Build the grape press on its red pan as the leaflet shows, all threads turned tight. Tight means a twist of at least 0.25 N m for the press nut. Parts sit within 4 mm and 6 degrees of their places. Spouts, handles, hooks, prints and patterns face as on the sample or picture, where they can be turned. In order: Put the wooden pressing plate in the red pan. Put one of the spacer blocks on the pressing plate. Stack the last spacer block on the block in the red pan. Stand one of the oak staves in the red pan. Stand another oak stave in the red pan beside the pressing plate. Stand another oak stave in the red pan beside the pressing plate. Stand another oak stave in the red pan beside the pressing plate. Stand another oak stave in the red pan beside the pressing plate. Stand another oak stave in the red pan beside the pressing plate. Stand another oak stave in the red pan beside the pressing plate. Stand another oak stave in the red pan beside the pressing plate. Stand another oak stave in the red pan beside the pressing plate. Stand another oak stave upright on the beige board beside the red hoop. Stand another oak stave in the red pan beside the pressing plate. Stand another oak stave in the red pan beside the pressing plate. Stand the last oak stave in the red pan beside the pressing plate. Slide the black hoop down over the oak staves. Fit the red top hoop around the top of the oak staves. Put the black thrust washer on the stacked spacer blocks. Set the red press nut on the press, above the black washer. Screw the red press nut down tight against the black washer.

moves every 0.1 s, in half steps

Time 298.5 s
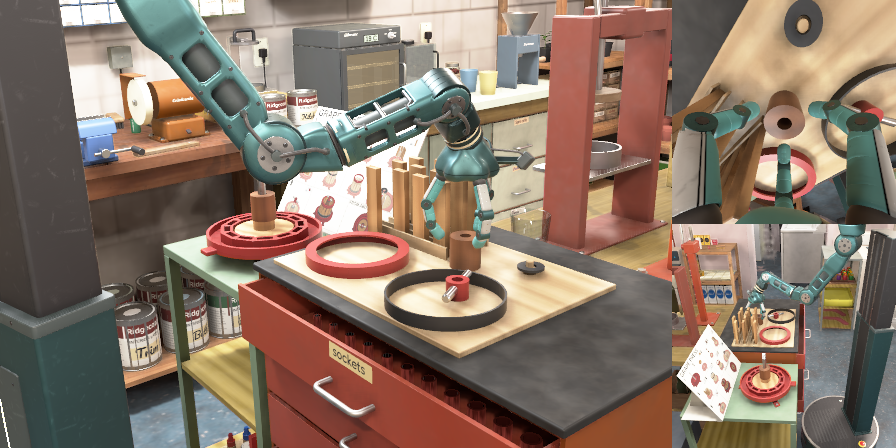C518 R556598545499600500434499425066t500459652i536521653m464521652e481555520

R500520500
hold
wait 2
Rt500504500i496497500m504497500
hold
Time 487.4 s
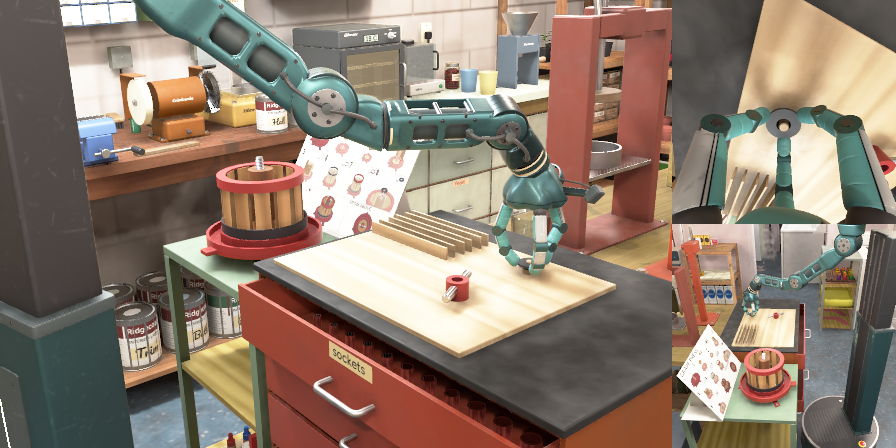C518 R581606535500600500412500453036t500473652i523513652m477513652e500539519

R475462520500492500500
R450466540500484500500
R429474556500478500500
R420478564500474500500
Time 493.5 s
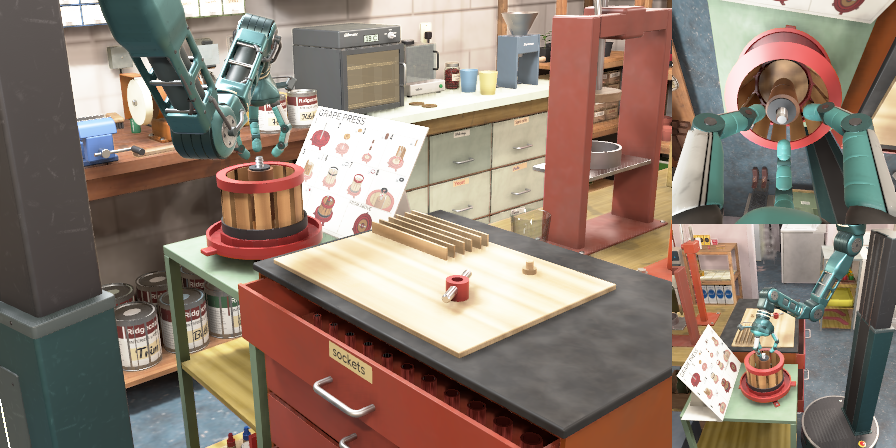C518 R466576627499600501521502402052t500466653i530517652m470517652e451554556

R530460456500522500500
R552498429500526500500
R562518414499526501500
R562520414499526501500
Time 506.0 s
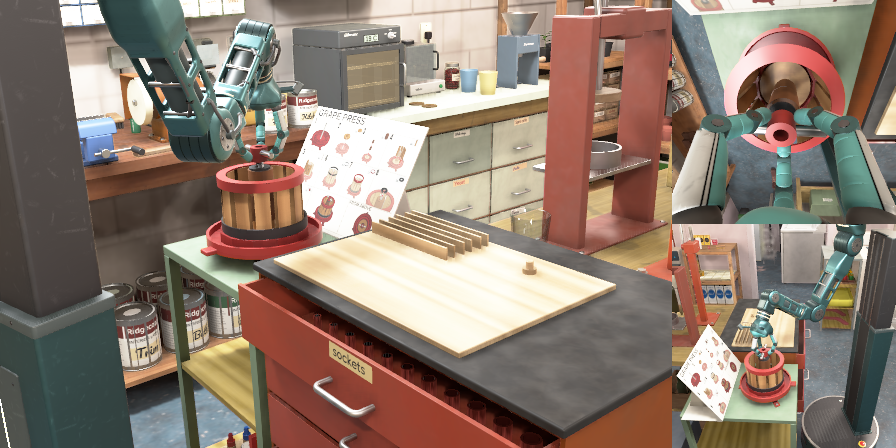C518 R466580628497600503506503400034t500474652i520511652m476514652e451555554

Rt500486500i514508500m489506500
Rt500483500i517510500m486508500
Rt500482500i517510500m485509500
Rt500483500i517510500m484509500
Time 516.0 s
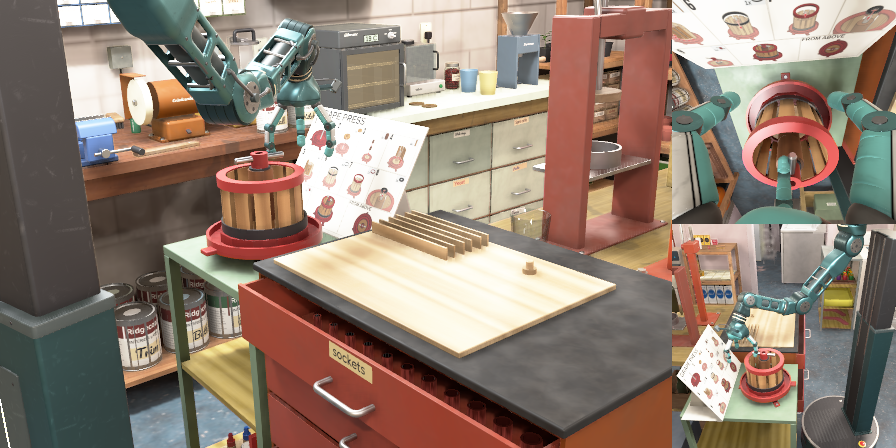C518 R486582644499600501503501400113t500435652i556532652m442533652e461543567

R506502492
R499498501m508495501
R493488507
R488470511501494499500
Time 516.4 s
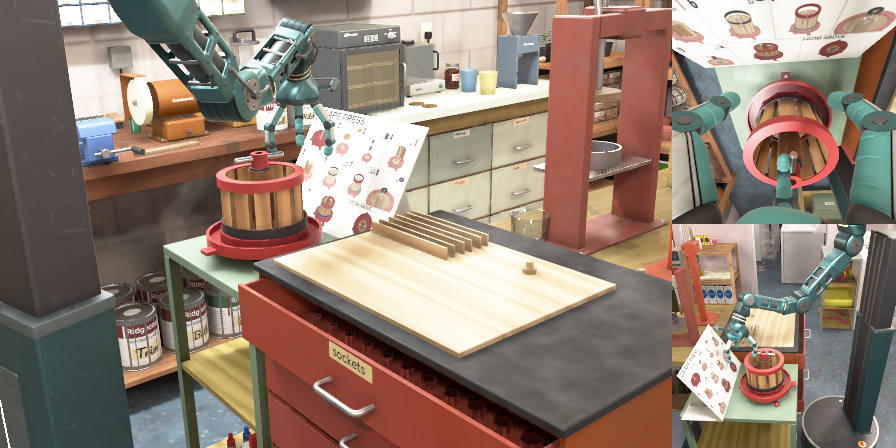C518 R486581645500600501504501400109t500435652i556532652m448530653e461541568

R490440507503496497500
R493416495504498496500m497502499
R500422462506498495500m495503499
R511444425506498495500m495503499
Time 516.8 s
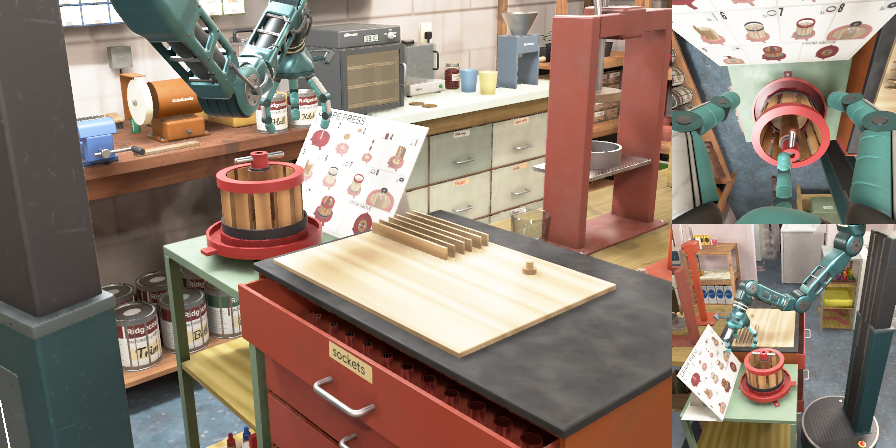C518 R484566643503600505506504400110t500435652i556532652m448530653e461541569

R519468402504500496500
R521484395503500497500m498501500
R522494393503500497500
R521496395503500497500
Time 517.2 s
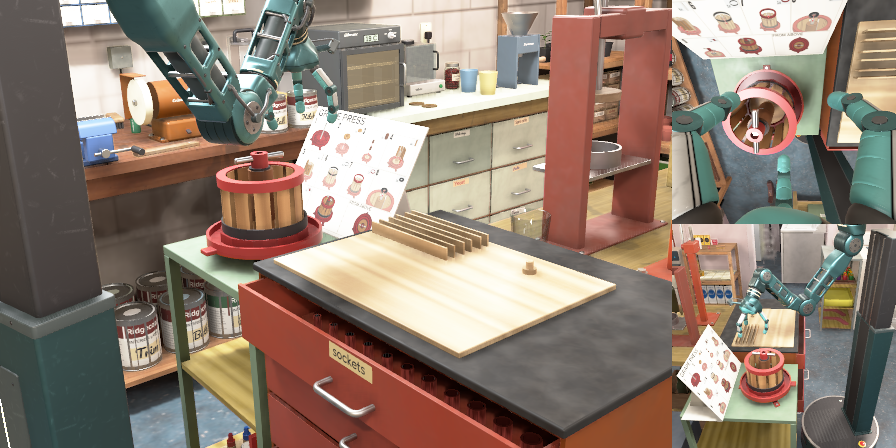C518 R489561621506599509506509401112t500435652i556532652m444532652e462550557

R518496395503500497500
R518494395503500497500
R519494396503500497500
R517494403503500497500
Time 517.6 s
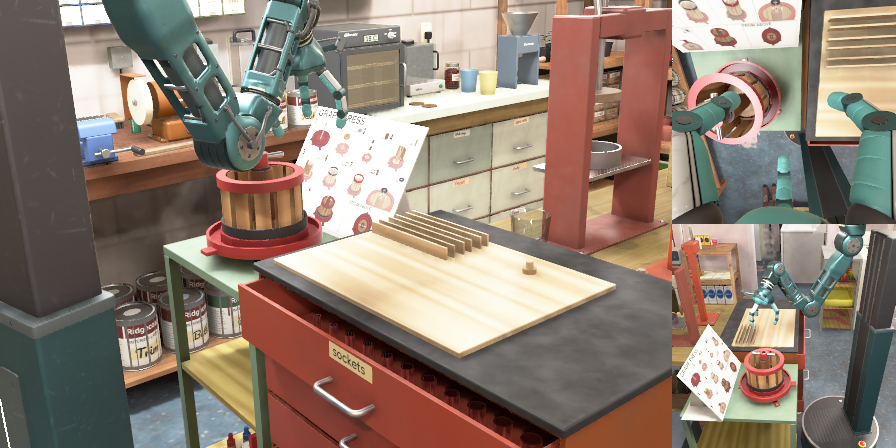C518 R493560599509599513507512401112t500435652i556532652m444532652e463557543

R514496426502500496500
R508500449
R504500475
hold
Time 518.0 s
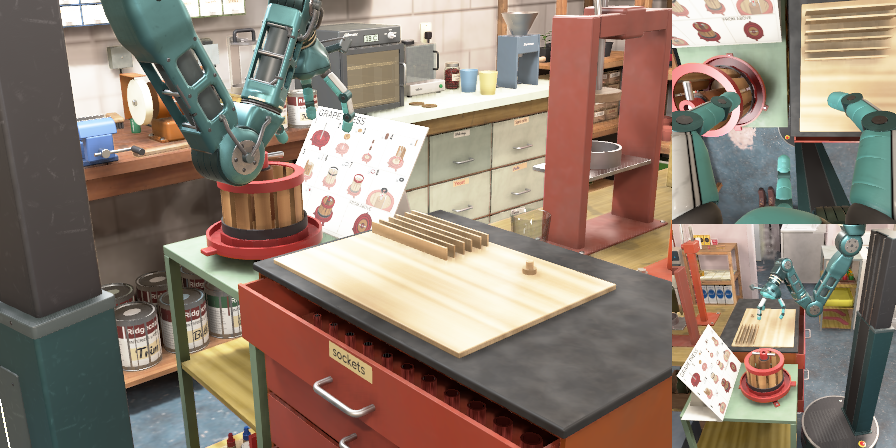C518 R495559587511598514507513401112t500435652i556532652m444532652e463560537

hold
hold
hold
hold
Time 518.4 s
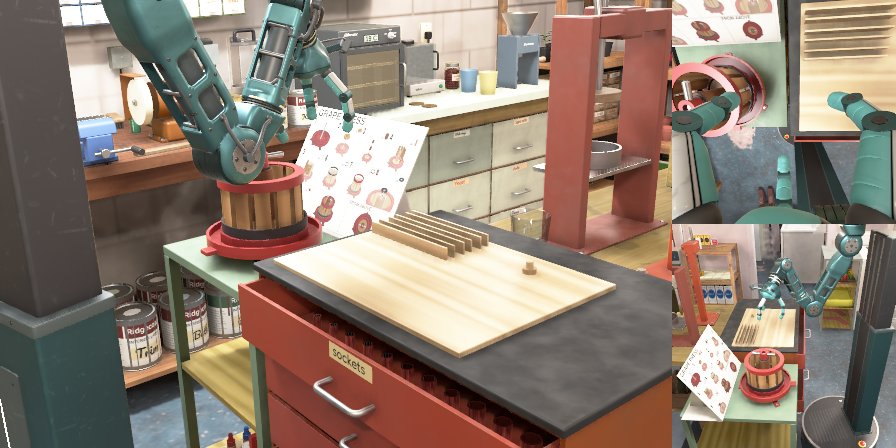C518 R495559588511599514507513401112t500435652i556532652m444532652e463559537

hold
hold
hold
hold
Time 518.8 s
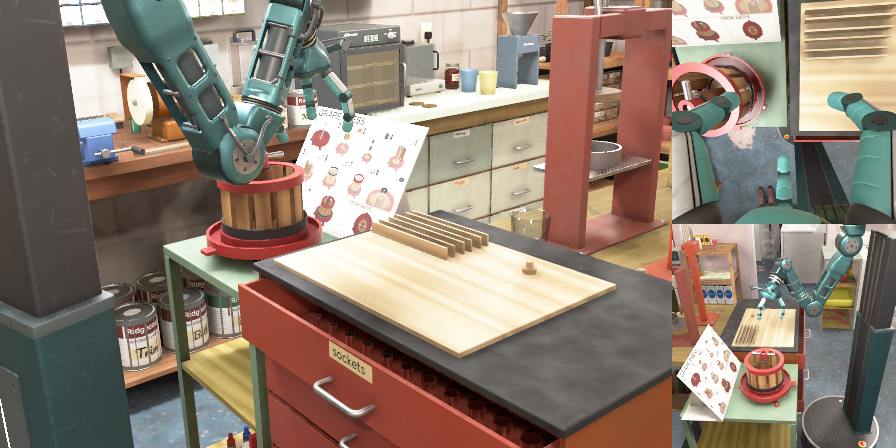C518 R495559588511599513507513401112t500435652i556532652m444532652e463559537

hold
hold
hold
hold
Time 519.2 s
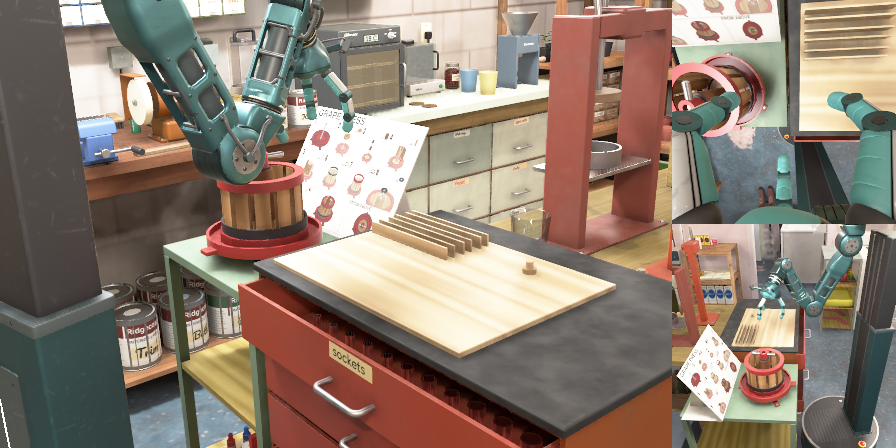C518 R495559588511599513507513401112t500435652i556532652m444532652e463559537

done
